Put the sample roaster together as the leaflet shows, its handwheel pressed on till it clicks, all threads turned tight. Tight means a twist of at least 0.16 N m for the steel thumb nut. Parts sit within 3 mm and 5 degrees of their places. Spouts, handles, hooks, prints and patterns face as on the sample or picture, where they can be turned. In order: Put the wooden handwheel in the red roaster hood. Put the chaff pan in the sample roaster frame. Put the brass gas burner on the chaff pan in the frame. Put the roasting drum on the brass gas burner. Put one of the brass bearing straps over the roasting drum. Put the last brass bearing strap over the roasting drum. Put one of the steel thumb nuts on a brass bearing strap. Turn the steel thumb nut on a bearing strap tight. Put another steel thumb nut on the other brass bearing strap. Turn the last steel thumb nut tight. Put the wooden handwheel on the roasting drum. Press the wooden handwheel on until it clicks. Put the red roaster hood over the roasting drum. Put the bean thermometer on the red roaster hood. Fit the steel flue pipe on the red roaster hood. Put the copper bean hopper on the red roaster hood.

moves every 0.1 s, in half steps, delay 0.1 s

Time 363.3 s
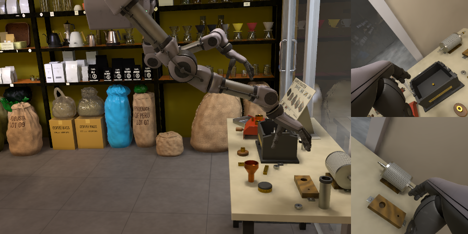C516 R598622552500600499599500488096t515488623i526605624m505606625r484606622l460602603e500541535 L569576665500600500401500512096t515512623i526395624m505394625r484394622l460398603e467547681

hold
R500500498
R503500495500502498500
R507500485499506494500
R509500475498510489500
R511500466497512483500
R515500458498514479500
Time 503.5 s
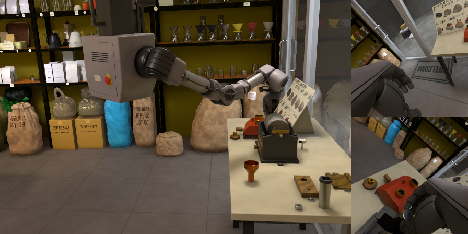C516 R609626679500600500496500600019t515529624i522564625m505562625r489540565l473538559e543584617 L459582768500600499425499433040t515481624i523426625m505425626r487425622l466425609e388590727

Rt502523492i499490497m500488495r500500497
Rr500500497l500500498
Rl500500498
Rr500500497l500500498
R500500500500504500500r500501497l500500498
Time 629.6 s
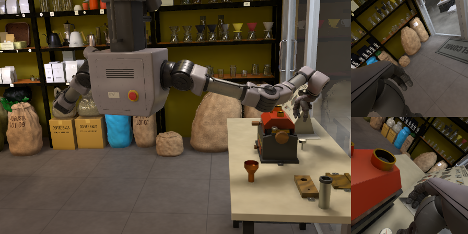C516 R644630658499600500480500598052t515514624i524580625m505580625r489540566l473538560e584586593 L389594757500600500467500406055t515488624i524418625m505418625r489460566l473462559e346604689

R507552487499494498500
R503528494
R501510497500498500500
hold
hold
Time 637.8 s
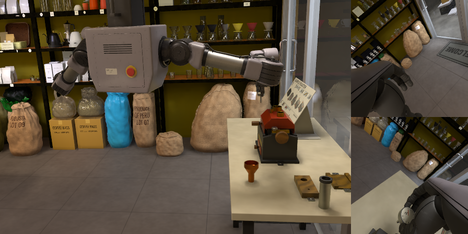C516 R600598682500600500500500600029t515524624i522568626m505567625r488543555l472540550e583555578 L389567757500600500467500406055t515488624i524418625m505418625r489460566l473462559e346578690

R500468500e498468501 L500468500e497462495
R500478500e497480502 L500478500e495470491
Le497484495
L500498500
hold
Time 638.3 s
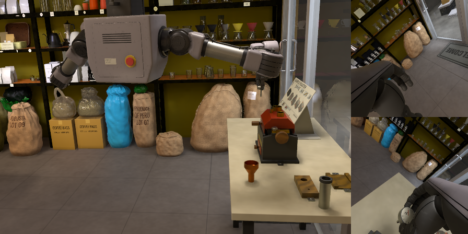C516 R600591682500600500500500600029t515524624i522568626m505567625r488543555l472540550e582549579 L389560757500600500467500406055t515488624i524418625m505418625r489460566l473462559e345570689

hold
hold
B500500498
B500500488
B500500472
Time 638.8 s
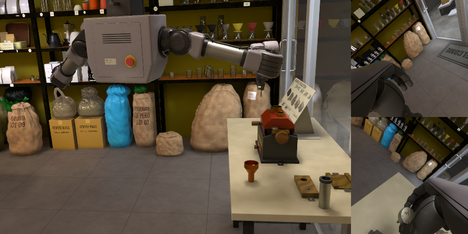C516 R600591681500600500500500600029t515524624i522568626m505567625r488543555l472540550e582549578 L390560757500600500466500406055t515488624i524418625m505418625r489460566l473462559e346570689

B500500455
B499499444
B499499438
B500500441
B500500450
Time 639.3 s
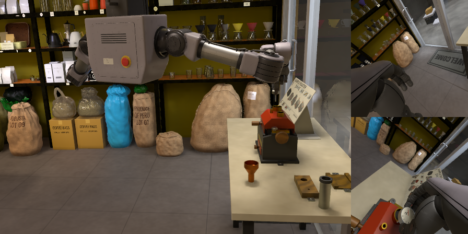C516 R612591650500600500519500598029t515524624i522568626m505567625r488543555l472540550e576548555 L420560765500600499449500414055t515488624i524418625m505418625r489460566l473462559e362570705

B500500463
B500500482
hold
hold
hold
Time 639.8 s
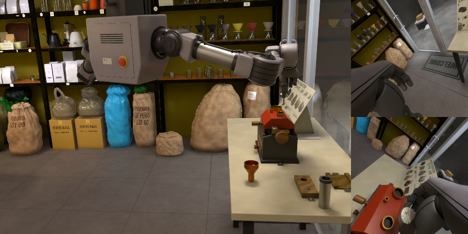C516 R615591635500600500528500596029t515524624i522568626m505567625r488543555l472540550e569548541 L434560767500600500441500419055t515488624i524418625m505418625r489460566l473462559e373570714

hold
hold
R492506517500488500500
R481514537500472500500
R468520558500458500500
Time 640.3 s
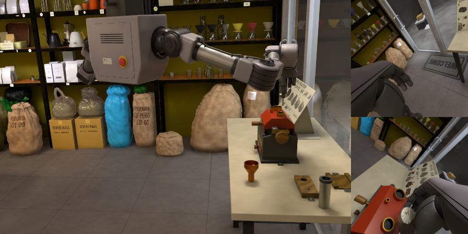C516 R614592638500600500522500598029t515524624i522568626m505567625r488543555l472540550e568553543 L434560766500600500442500419055t515488624i524418625m505418625r489460566l473462559e373570714

R464520565500454500500
R468518558500458500500
R479512541500470500500
R492506520499484499500
R497502506
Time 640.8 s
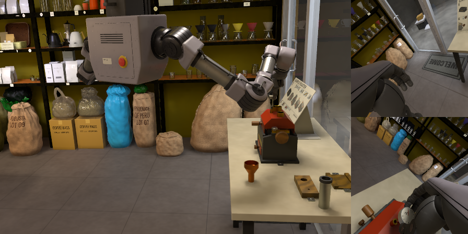C516 R606597652500600500487500599029t515524624i522568626m505567625r488543555l472540550e565577568 L434560767500600500442500419055t515488624i524418625m505418625r489460566l473462559e373570714

R497500500500500500500t503517496i499490497
R499500499
hold
R501504501
R500508503500502500500
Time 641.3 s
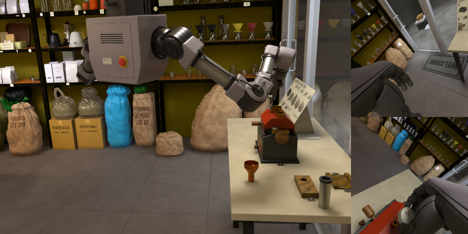C516 R606597652501600500486500599028t516524624i522567625m505567625r488543555l472540550e564578570 L434560767500600500442500419055t515488624i524418625m505418625r489460566l473462559e373570714

R499510501
R500512500501502499500
R500512500
R500512500
R500510500
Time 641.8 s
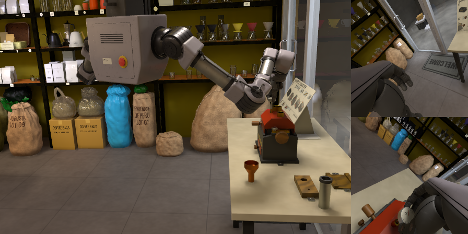C516 R606600652501600501488500599028t516524624i522567625m505567625r488543555l472540550e563580569 L434560767500600500442500419055t515488624i524418625m505418625r489460566l473462559e373570714

R500510500
R500510500
R499512501
R499512501
R500512500t500517496m500492497
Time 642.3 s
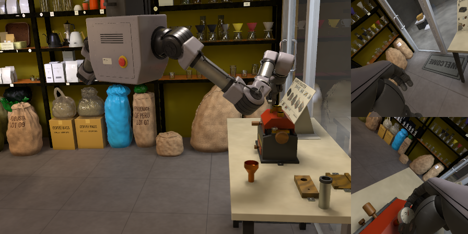C516 R606603652501600501488500599028t516524624i522567625m505567625r488543555l472540550e562581570 L434560767500600500442500419055t515488624i524418625m505418625r489460566l473462559e373570714

R500510500
R500508500
hold
R500502500
hold
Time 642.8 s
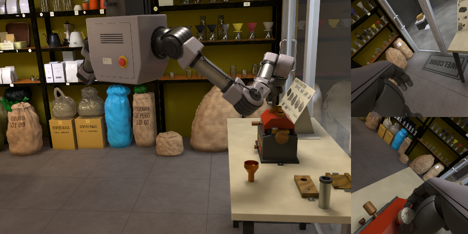C516 R606605652501600501488500599028t515524624i522567625m505567625r488543555l472540550e561582570 L434560767500600500442500419055t515488624i524418625m505418625r489460566l473462559e373570714

hold
R500502500t501510498i500495499m500496499
Rt500501500i500499500m500499500
R500500500t500499500i500501500m500501500
hold
Rt500500499i500501500m500501500
Rt500499500i500501500m500501500
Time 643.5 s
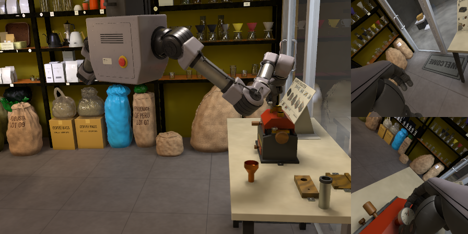C516 R606605652501600501488500599032t514521625i522569625m505568626r488543555l472540550e561582570 L434560767500600500442500419055t515488624i524418625m505418625r489460566l473462559e373570714

Rt500496500i500505500m500505500
Rt501492500i501509500m500510500r500498504l500498504
Rt501494500r500499505l501497505
Rt500497500r500497507l501498506
Rr500498507l500499505
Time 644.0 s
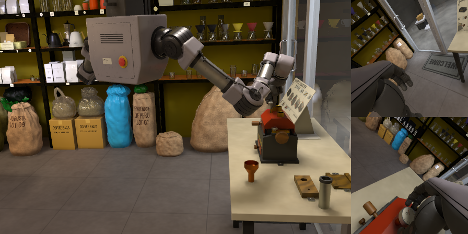C516 R606605652501600501488500599047t515515624i523577626m505577626r488542558l473538554e561582570 L434560767500600500442500419055t515488624i524418625m505418625r489460566l473462559e373570714

Rt500501500r500499505l500500504
Rr500500503
hold
R500498500
hold
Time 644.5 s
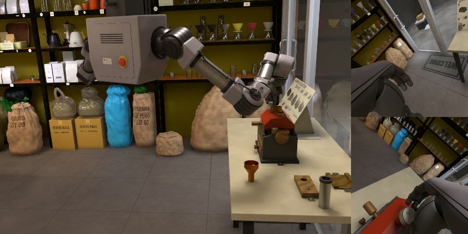C516 R606605652501600501488500599048t515515624i523578626m505579626r489540566l473537559e561582570 L434560767500600500442500419055t515488624i524418625m505418625r489460566l473462559e373570714

R500498500
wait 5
R499500501
hold
hold
hold
R500480500
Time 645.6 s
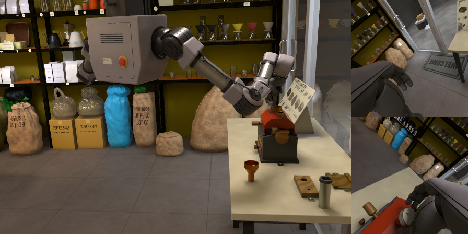C516 R606604652501600501488500599048t515515624i523578626m505579626r489540566l473537559e561582570 L434560767500600500442500419055t515488624i524418625m505418625r489460566l473462559e373570714

R501460501
R507450499500506500500
R513454493500516500500
R528476483499536501500
R542500474499556501500
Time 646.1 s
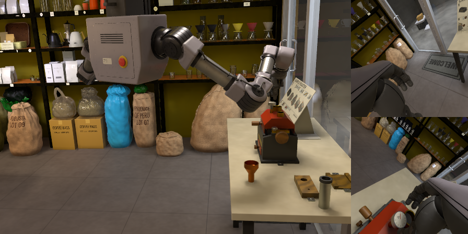C516 R607595652501600501493500600048t515515624i523578626m505579626r489540566l473537559e565578569 L434560767500600500442500419055t515488624i524418625m505418625r489460566l473462559e373570714

R542514466500566500500
R533516460500566500500
R519516455500566500500
R506514450500564500500
R495514442500564500500
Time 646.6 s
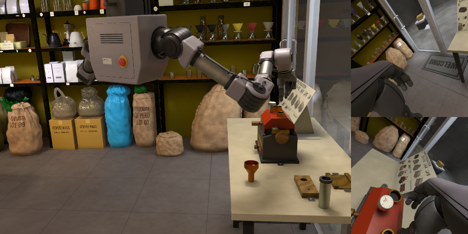C516 R616597642500600499549500587048t515515624i523578626m505579626r489540566l473537559e563575556 L434560767500600500442500419055t515488624i524418625m505418625r489460566l473462559e373570714

R487512442500558500500
R485510455500546500500
R488506469500534500500
R494504486500518500500
hold
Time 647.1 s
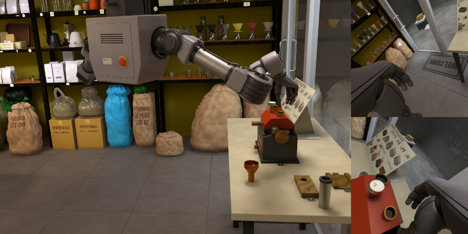C516 R614600629500600500584500554048t515515624i523578626m505579626r489540566l473537559e562563540 L434560767500600500442500419055t515488624i524418625m505418625r489460566l473462559e373570714

R500500500
hold
B499500499
B495496490
B487490474
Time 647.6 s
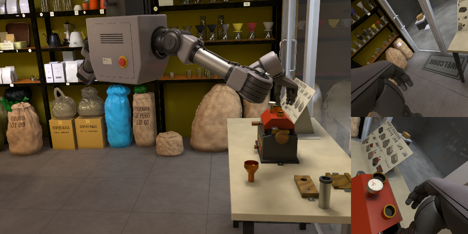C516 R614600629500600499585500552048t515515624i523578626m505579626r489540566l473537559e562563539 L434560767500600500441500419055t515488624i524418625m505418625r489460566l473462559e373570714

B477485456
B471481443
B468479438
B469480441
B474483449
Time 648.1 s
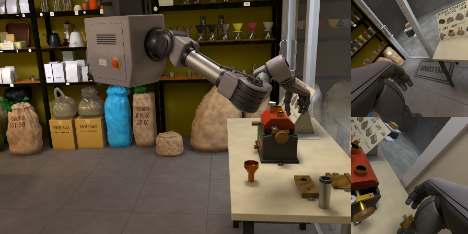C516 R614600585500600499593500537048t515515624i523578626m505579626r489540566l473537559e548562506 L460560751500600499429500430055t515488624i524418625m505418625r489460566l473462559e391570710

B481488463
B491494483
hold
hold
hold
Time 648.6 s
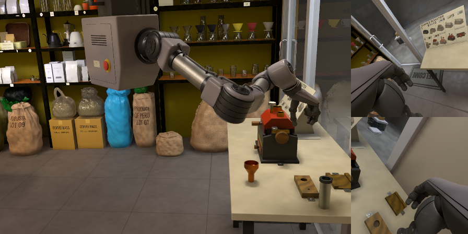C516 R609600556500600500596500526048t515515624i523578626m505579626r489540566l473537559e535562485 L476560739500600500421500438055t515488624i524418625m505418625r489460566l473462559e402570705

hold
hold
hold
R506516480500514500500t500498500i500502500m500502500
R511534458500530500500t500494500i501506500m500505500
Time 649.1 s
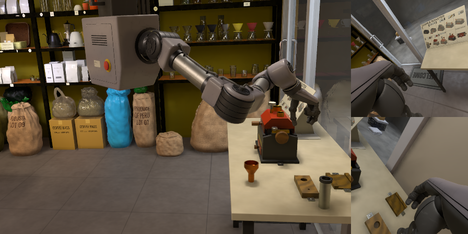C516 R610600556500600499597500525048t515515624i523578626m505579626r489540566l473537559e535563485 L476560739500600500421500438055t515488624i524418625m505418625r489460566l473462559e402570705

R514552435500544500500m500505500
R519562422500554500500
R521568414500560500500
R520572411500562500500
R520570411498562499500
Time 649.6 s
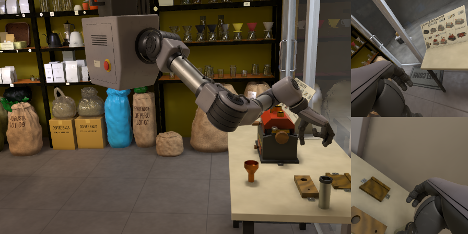C516 R615616537499600500598501478059t515510624i524584626m505584626r489540566l473537559e530568485 L476560739500600500421500438055t515488624i524418625m505418625r489460566l473462559e402570705

R519566417498558499500
R516552436499546497500
R510538456498532499500
R505518478500516500500
hold
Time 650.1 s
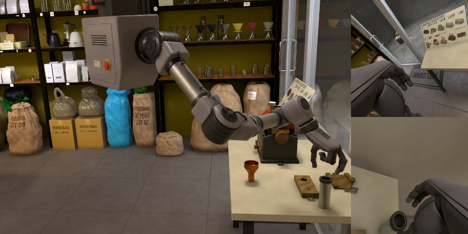C516 R619630519500600500580500441059t515510624i524584626m505584626r489540566l473537559e526580493 L476560739500600500421500438055t515488624i524418625m505418625r489460566l473462559e402570705

R501500498
R502500501498500499500
hold
R500500500
R498504499
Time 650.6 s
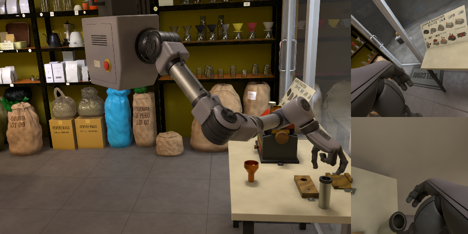C516 R619630519500600500580500440059t515510624i524584626m505584626r489540566l473537559e526581493 L476560739500600500421500438055t515488624i524418625m505418625r489460566l473462559e402570705

R500520500
R500540500
R499548502
R500550500
R500540500
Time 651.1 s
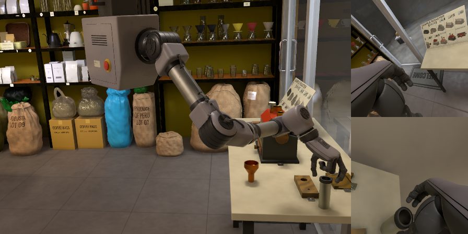C516 R619639519500600500580500440059t515510624i524584626m505584626r489540566l473537559e524586497 L475560739500600500421500438055t515488624i524418625m505418625r489460566l473462559e402570705

R500530500
R500516500
hold
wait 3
Rt500505500i500497500m500496500
Rt500507500i500495500m500495500
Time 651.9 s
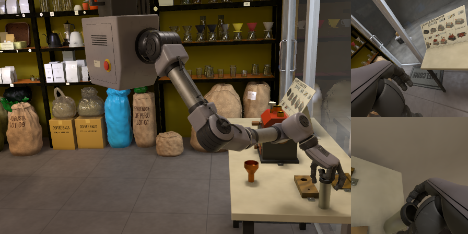C516 R619644519500600500580500440059t515510624i524584626m505584626r489540566l473537559e523590501 L476560739500600500421500438055t515488624i524418625m505418625r489460566l473462559e402570705

Rm500495500
Rt500505500i500495500m500495500
Rt500504500i500495500m500494500
Ri500495500m500494500
Rt500503500i500495500m500494500
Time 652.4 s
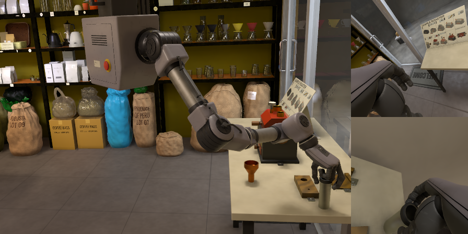C516 R619644519500600500580500440042t515518624i523576626m505575626r489540566l473537559e523590501 L476560739500600500421500438055t515488624i524418625m505418625r489460566l473462559e402570705

Rt500504500i499495500m500494500
Ri499494500m500494500
Rt500504500i499494500m500494500
Rt500501500i499494500m500494500
Rt500503499i500498499m500498499
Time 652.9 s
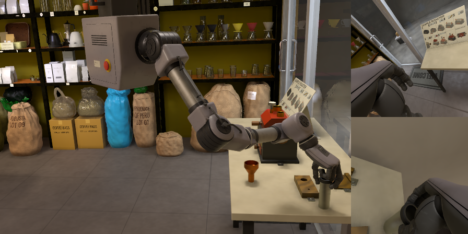C516 R619644519500600500580500440032t515521624i522569626m505567626r489540566l473537559e523590501 L476560739500600500421500438055t515488624i524418625m505418625r489460566l473462559e402570705

Rt501512497i500495498m500495497r500500498l500500498
Rt502522495i499492498m500492496r500500497
Rt502523494i499490497m500491496l500500497
Rm500490496r500500497
Ri499489497m500489496r500500497l500500498
Rl500500498
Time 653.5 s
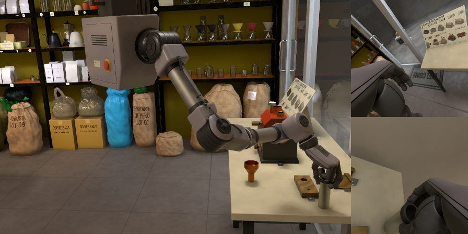C516 R619644519500600500580500440028t515524624i522568625m505566625r489540562l473537556e523590501 L476560739500600500421500438055t515488624i524418625m505418625r489460566l473462559e402570705

Rr500500497l500500498
hold
Rr500501497l500501498
R503498499
hold
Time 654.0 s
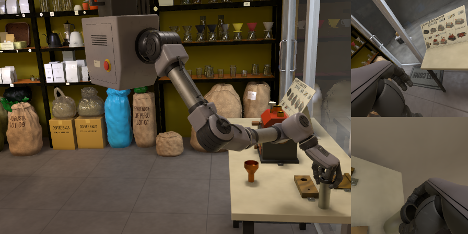C516 R619644519500600500580500440028t515524624i522568625m505566625r488541558l473538554e523590501 L475560739500600500421500438055t515488624i524418625m505418625r489460566l473462559e402570705

Rr500501499l500501498
R500498500
hold
R500496500
R500482500
R502466501
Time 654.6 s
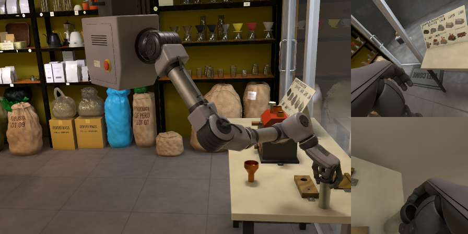C516 R619644519500600500580500440028t515524624i522568625m505566625r488542556l472539551e523590501 L475560739500600500421500438055t515488624i524418625m505418625r489460566l473462559e402570705

R504446505
R505430512500498500500
R511414531500492500500
R518410546502488501500
R521408554502486501500
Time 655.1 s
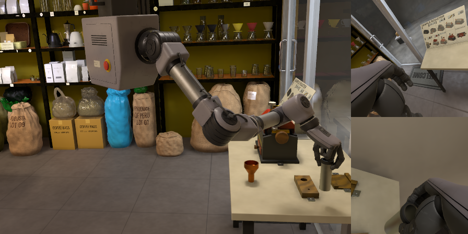C516 R621626524501600500582499443028t515524624i522568625m505566625r488542556l472539551e527583496 L475560739500600500421500438055t515488624i524418625m505418625r489460566l473462559e402570705

R522406557499486502500
R521408554499486502500
R522408557500486500500
R520408556500486500500
R520406556500486500500
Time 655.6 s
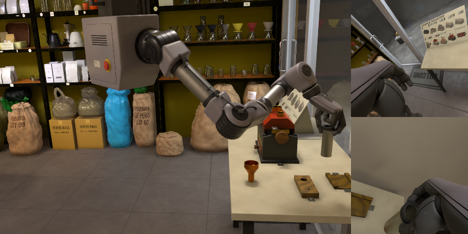C516 R626601539500600500589500454028t515524624i522568625m505566625r488542556l472539551e538582506 L475560739500600500421500438055t515488624i524418625m505418625r489460566l473462559e402570705

R522410557500486500500
R521416559500486500500
R520424568500480500500
R519442574500476500500
R518460585500472500500
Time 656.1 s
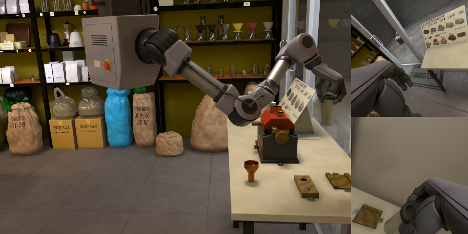C516 R632578556500600500595500469028t515524624i522568625m505566625r488542556l472539551e550580530 L476560739500600500421500438055t515488624i524418625m505418625r489460566l473462559e402570705

R515476594500468500500
R515488603500462500500t500521494m500490496r500501499l500501500
R513496607499462497500
R508498604501464498500
R500500606500466500500
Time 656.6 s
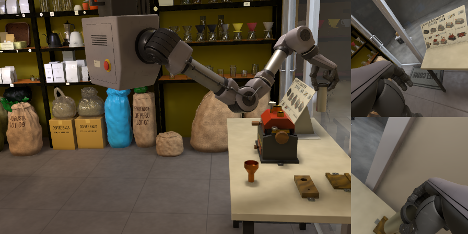C516 R636574583500600499600500501028t514524624i522568625m505566625r488543555l472540551e553577556 L475560739500600500421500438055t515488624i524418625m505418625r489460566l473462559e402570705

R492500609500470500500
R484500607501474498500t503521494m500489496
R475498602501478498500
R470498602500480500500
R469498604502482501500
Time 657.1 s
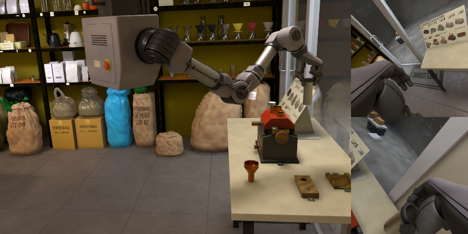C516 R632574612501600499596500527028t514524624i522568625m505566625r488543555l472540551e549574577 L475560739500600500421500438055t515488624i524418625m505418625r489460566l473462559e402570705

R469498604502480501500
R469498604500480500500
R468498606501480498500
R469500604501482498500
R470500602500480500500
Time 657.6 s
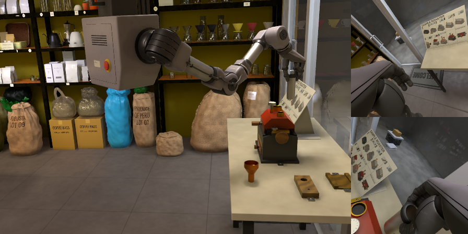C516 R623574641501600500590500544028t514524624i522568625m505566625r488543555l472540551e542568594 L475560739500600500421500438055t515488624i524418625m505418625r489460566l473462559e402570705

R471504596502478501500
R475512584502474501500
R480532562500464500500
R491548534501456498500
R498550512503458499500
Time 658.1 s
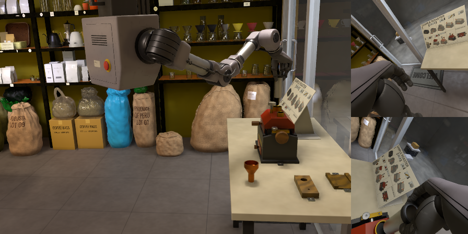C516 R616579663500600499574500567028t514524624i522568625m505566625r488543555l472540551e537560604 L475560739500600500421500438055t515488624i524418625m505418625r489460566l473462559e402570705

R500536500502470501500
R501520498500484500500
hold
hold
Rt503521495
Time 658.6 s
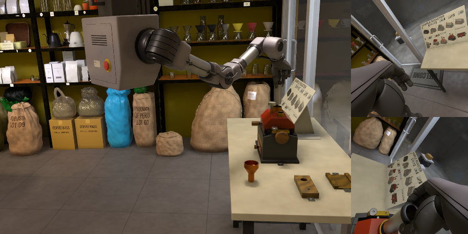C516 R616586664501600500560500580028t514524624i522568625m505566625r488543555l472540551e539562602 L475560739500600500421500438055t515488624i524418625m505418625r489460566l473462559e402570705

R501500498
R501504498
R501508498502500501500
R498510499
R499508497
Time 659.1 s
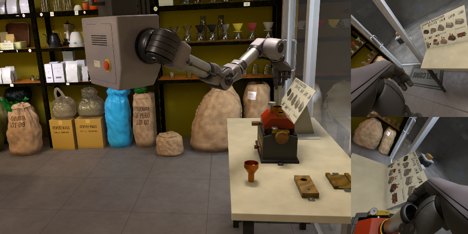C516 R616587663500600501560499580028t515524624i522568625m505566625r488543555l472540551e539563601 L475560739500600500421500438055t515488624i524418625m505418625r489460566l473462559e402570705

R500508500
R500510500
R500512500
R500510500
R500510500
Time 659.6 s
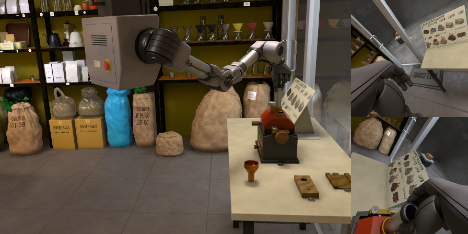C516 R616590663500600501560499580028t515524624i522568625m505566625r488543555l472540551e538565601 L475560739500600500421500438055t515488624i524418625m505418625r489460566l473462559e402570705

R500510500
R500510500
R502508501
R502508501
R500508500
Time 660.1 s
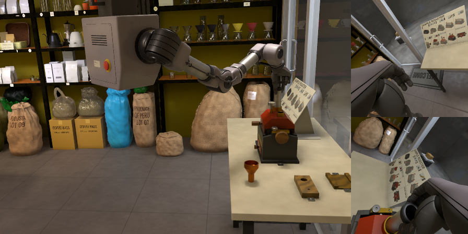C516 R616593663500600501560499580028t515524624i522568625m505566625r488543555l472540551e538566600 L475560739500600500421500438055t515488624i524418625m505418625r489460566l473462559e402570705

R500506500
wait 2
Rt501518495i499491498m500491497
Rt501508498i500496499m500496499
Rt500499500i500501500m500501500
R500500500
Rt500499500i500501500m500501500
R498498499
Rt500498500i500502500m500502500
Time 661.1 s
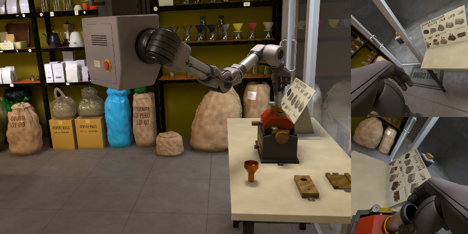C516 R616594663500600501560499580032t515522624i522570625m505568626r488543555l472540551e538566600 L476560739500600500421500438055t515488624i524418625m505418625r489460566l473462559e402570705

Rt500495500i501506500m500508500r500499502l500499502
Rt500492500i501509500m500512499r500498506l500499504
Rt500490500i501510500m500512500r500497507l501498505
Rt500494500r500498506l500498505
Rm500503500r500499505l500499504
